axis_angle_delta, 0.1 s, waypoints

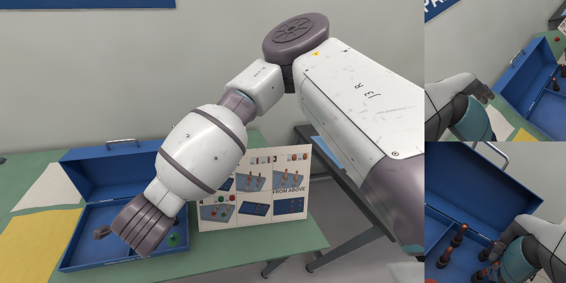R 464 87 127, 4 -3 -100, 99 -11 5, 5, tips 22 44 153, 30 71 154, 6 69 154. L 487 496 357, 2 1 -100, -90 44 -1, 119, tips 22 14 152, 30 -130 154, 6 -130 154. Base. Head -10 42. Camera 199 -15 649, 73 -13 -67, -17 -98 0

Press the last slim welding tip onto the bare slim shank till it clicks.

right position: 0.2 -0.1 -1.3; rotation: 0.49 -0.35 0.80 0.5; gripper: 0.0; thumb: 0.0 1.0 -0.3; index: 0.0 -0.5 -0.1; middle: 0.0 -0.4 -0.2
left position: 0.0 0.0 0.0; rotation: 0.25 0.02 0.97 0.8
base: 0.0 0.0 0.0
head: 0.7 -0.1
